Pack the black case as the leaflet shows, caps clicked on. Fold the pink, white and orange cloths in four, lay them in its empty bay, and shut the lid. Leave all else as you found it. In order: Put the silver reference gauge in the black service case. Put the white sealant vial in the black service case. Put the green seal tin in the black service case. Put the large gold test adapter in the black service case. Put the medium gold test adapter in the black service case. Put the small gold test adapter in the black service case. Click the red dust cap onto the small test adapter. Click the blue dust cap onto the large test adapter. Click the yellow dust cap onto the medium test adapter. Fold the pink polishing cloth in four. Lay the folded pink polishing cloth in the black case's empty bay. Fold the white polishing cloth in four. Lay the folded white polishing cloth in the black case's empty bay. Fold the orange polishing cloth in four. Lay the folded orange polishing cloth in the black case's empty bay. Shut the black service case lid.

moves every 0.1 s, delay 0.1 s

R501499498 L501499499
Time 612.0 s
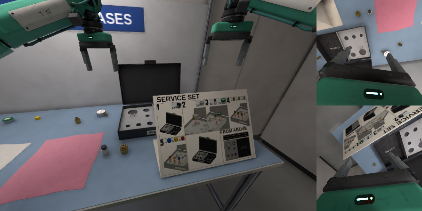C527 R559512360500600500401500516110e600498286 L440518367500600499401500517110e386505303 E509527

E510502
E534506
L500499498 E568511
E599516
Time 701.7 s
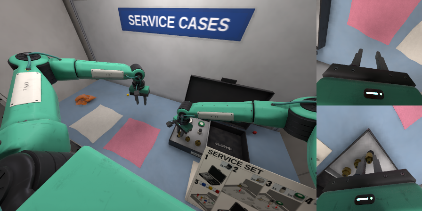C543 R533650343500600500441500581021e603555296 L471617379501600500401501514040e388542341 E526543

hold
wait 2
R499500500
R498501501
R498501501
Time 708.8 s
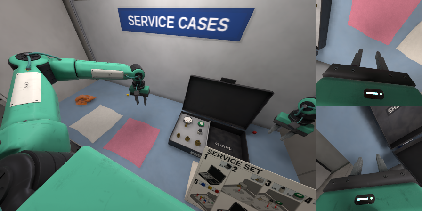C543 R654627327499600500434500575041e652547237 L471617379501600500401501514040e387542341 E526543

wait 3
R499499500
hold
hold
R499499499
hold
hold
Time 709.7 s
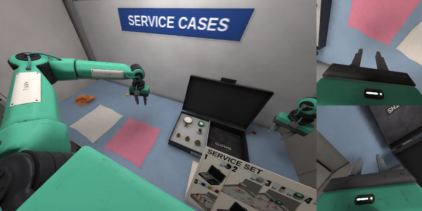C543 R654627327500600500434500575041e652547237 L471617379501600500401501514040e387542341 E526543

hold
R500499498 B500499501
R501499496 B500499503
R502499495500501500500 B499499504
R502499494 B499498505
R503499493500502499500 B499497507
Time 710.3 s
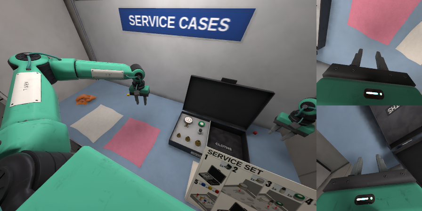C543 R654627327500600500434500575041e652547236 L471617379501600500401501514040e387542341 E526543

R504499492 B498496509
R504499491500502500500 B498496510
R504499489500502500500 B498496511
R505499489500503500500 B498495512
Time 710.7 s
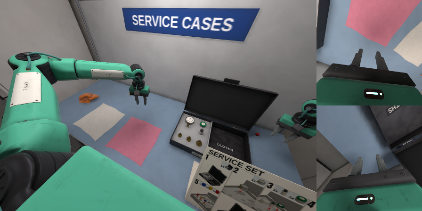C543 R656627324500600500436500577041e653547233 L471617379501600500401501514040e387542341 E526543

R505499489500503500500 B498494513
R506499487500503500500 B498494514
R507500485500503500500 B497494516
R506499484500503500500 B497493517
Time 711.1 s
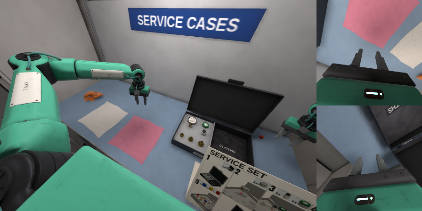C543 R659627318500600500440500580041e654547228 L471617379501600500401501514040e387542340 E526543

R506499484500504500500 B497493518
R507499483500504500500 B497493518
R506499482500504500500e502499487 B497492519
R506499482500504500500e501497487 B497491520
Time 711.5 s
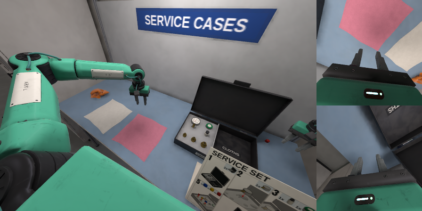C543 R662627311500600500445500583041e656547221 L471617379501600500401501514040e387542340 E526543

R507499481500504500500 B496491521
R506499480500504500500 B496491522
R506498479500505500500 B496491523
R506500479500505500500 B496491523
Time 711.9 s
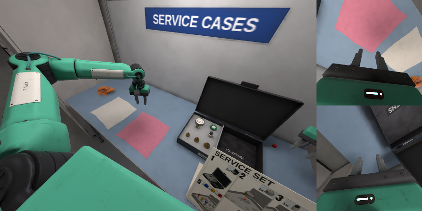C543 R665626304500600500449500586041e656547214 L471617379501600500401501514040e387542341 E526543

R506500479500504500500 B496491523
R505499478500504500500 B496490524
R505499478500505500500 B496490524
R505499477500505500500 B496490524
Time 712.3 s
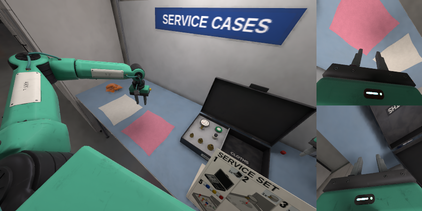C543 R668626294500600500456500590041e657549203 L471617379501600500401501514040e387542340 E526543

R504499477500505500500 B496490524
R504499478500505500500 B496490525
R504499477500505500500 B496490525
R503499477500505500500 B496490524
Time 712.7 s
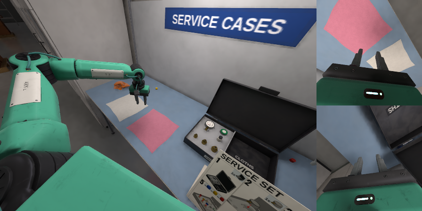C543 R670626286500600500463500593041e656551195 L471617379501600500401501514040e387542341 E526543

R502499478500505500500 B496490524
R502499478500505500500 B496490524
R501499478500504500500 B496491523
R501499478500504500500 B496491523
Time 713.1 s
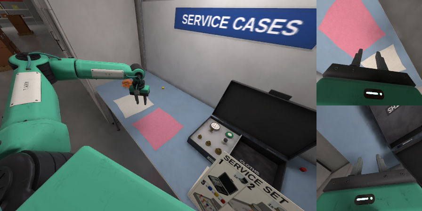C543 R672626275500600501471500596041e655554184 L471617379501600500401501514040e387542340 E526543

R501499479499505500500 B496491522
R501499479499505500500 B497491522
R500499480500504500500 B497491521
R499499481500504500500 B496492520
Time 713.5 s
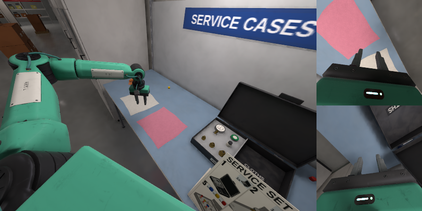C543 R673626266500600500477500597041e652557176 L471617379501600500401501514040e387542340 E526543

R499499481500504500500 B496492520
R498499482500504500500 B497492519
R499499483500503500500 B497493518
R500500484500503500500 B497493517
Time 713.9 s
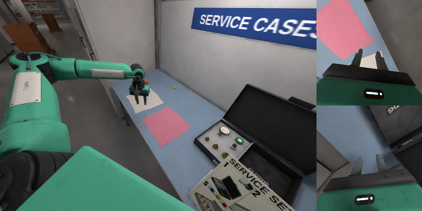C543 R673626258500600500483500599041e650560168 L471617379501600500401501514040e387542341 E526543

R498499486500503500500 B498493515
R498499486500503500500 B498494514
R499499487500503500500 B498495514
R498499488500502500500 B498495513
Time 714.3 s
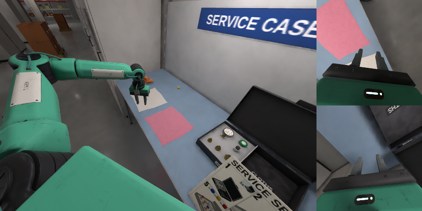C543 R672626252500600500488500599041e647562163 L471617379501600500401501514040e387542341 E526543

R497499489500502500500 B498496511
R498499491500502500500 B498496509
R498499492500502500500 B498497508
R499499493 B499497507
